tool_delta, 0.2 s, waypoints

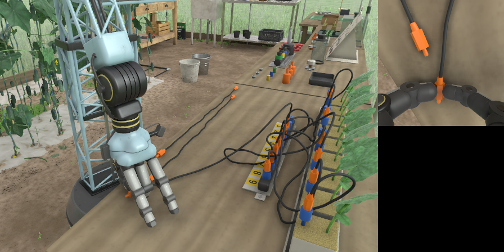R -129 482 587, 4 100 -4, 64 -5 -77, 6, tips 0 -18 158, 30 118 163, 0 12 160, -30 119 162. Base. Camera 495, 0 45 89, 100 -1 0

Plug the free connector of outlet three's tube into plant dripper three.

R500501488500500500494t500505498i500498501m500491496r500501499 B500500500
